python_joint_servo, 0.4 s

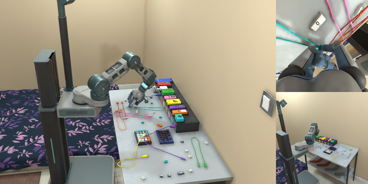R joints 44 -74 56 90 -37 55 -113, 384 157 32, -53 9 -85, -83 15 53, 0, tips 0 21 128, 9 0 154, 0 -19 96, -9 0 153. Torso joints 586. Base. Camera 322 -1707 1115, 6 89 -46, 100 -6 2
arm.servo_j([0.774, -1.297, 0.971, 1.562, -0.641, 0.959, -1.978])
arm.gripper.move(0.000)
arm.move_thumb(0.000, 0.021, 0.128)
arm.move_index(0.009, 0.000, 0.154)
arm.move_middle(0.000, -0.019, 0.096)
arm.move_ring(-0.009, 0.000, 0.153)
torso.move(0.586)
base.move(0.000, 0.000, 0.000)

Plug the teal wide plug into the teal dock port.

arm.servo_j([0.726, -1.269, 0.988, 1.543, -0.661, 0.931, -1.911])
arm.move_thumb(0.000, 0.027, 0.122)
arm.move_index(-0.008, 0.000, 0.142)
arm.move_middle(0.000, -0.023, 0.098)
arm.move_ring(0.008, 0.000, 0.141)
